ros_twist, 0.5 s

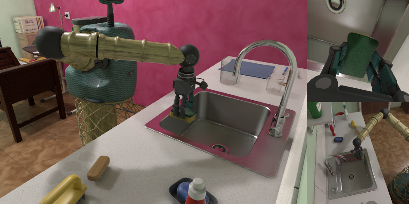R 740 -298 973, -1 0 -100, 0 -100 0, 53. Camera 1120 -1051 1429, -52 73 -45, 81 58 1

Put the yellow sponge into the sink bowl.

twist: {linear: {x: 0.039, y: 0.071, z: -0.209}, angular: {x: 0.00, y: 0.00, z: 0.00}}
gripper: {position: 0.052}
